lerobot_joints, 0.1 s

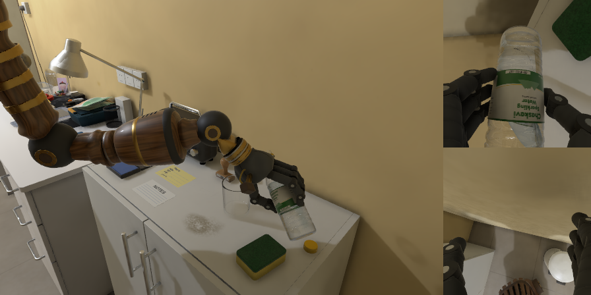R joints -9 114 142 -120 60 9, 461 -379 394, 52 -19 -83, -46 -88 -8, 126, tips 0 -75 145, 23 74 147, 0 74 147, -23 74 147. L joints 5 10 96 18 -56 -18, 636 265 110, 70 -13 -70, -66 24 -71, 54, tips 0 37 145, 23 -32 147, 0 -35 147, -23 -31 146. Torso joints 875. Camera 483 -253 503, 1 89 -45, 100 -1 0
{"right_j1.pos": -9.2, "right_j2.pos": 113.9, "right_j3.pos": 142.3, "right_j4.pos": -120.3, "right_j5.pos": 60.4, "right_j6.pos": 9.3, "right_grip.pos": 100, "right_thumb_x.pos": 0.0, "right_thumb_y.pos": -75.3, "right_thumb_z.pos": 145.1, "right_index_x.pos": 23.0, "right_index_y.pos": 73.6, "right_index_z.pos": 146.7, "right_middle_x.pos": 0.0, "right_middle_y.pos": 73.6, "right_middle_z.pos": 146.7, "right_ring_x.pos": -23.0, "right_ring_y.pos": 73.6, "right_ring_z.pos": 146.7, "left_j1.pos": 4.8, "left_j2.pos": 9.6, "left_j3.pos": 96.5, "left_j4.pos": 17.9, "left_j5.pos": -56.5, "left_j6.pos": -17.8, "left_grip.pos": 43, "left_thumb_x.pos": 0.0, "left_thumb_y.pos": 36.8, "left_thumb_z.pos": 144.6, "left_index_x.pos": 23.0, "left_index_y.pos": -32.3, "left_index_z.pos": 146.6, "left_middle_x.pos": 0.0, "left_middle_y.pos": -34.9, "left_middle_z.pos": 146.9, "left_ring_x.pos": -23.0, "left_ring_y.pos": -30.8, "left_ring_z.pos": 146.3, "t1.pos": 874.7}

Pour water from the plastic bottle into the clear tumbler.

{"right_j1.pos": -8.9, "right_j2.pos": 113.1, "right_j3.pos": 142.5, "right_j4.pos": -120.5, "right_j5.pos": 61.1, "right_j6.pos": 8.9, "right_grip.pos": 100, "right_thumb_x.pos": 0.0, "right_thumb_y.pos": -75.3, "right_thumb_z.pos": 145.1, "right_index_x.pos": 23.0, "right_index_y.pos": 73.6, "right_index_z.pos": 146.8, "right_middle_x.pos": 0.0, "right_middle_y.pos": 73.6, "right_middle_z.pos": 146.8, "right_ring_x.pos": -23.0, "right_ring_y.pos": 73.6, "right_ring_z.pos": 146.8, "left_j1.pos": 0.0, "left_j2.pos": 10.4, "left_j3.pos": 100.5, "left_j4.pos": 22.0, "left_j5.pos": -53.8, "left_j6.pos": -10.9, "left_grip.pos": 31, "left_thumb_x.pos": 0.0, "left_thumb_y.pos": 11.5, "left_thumb_z.pos": 138.2, "left_index_x.pos": 23.0, "left_index_y.pos": -18.8, "left_index_z.pos": 143.7, "left_middle_x.pos": 0.0, "left_middle_y.pos": -19.6, "left_middle_z.pos": 144.1, "left_ring_x.pos": -23.0, "left_ring_y.pos": -18.1, "left_ring_z.pos": 143.5, "t1.pos": 874.8}
